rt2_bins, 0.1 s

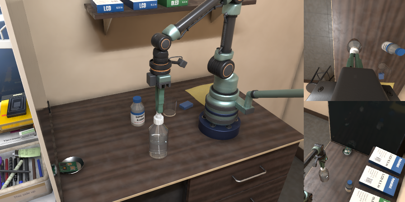R 309 54 937, 1 0 -100, 0 -100 0, 5. Camera 618 741 1421, -33 -79 -52, -92 38 0

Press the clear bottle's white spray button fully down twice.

0 127 128 126 128 128 128 232
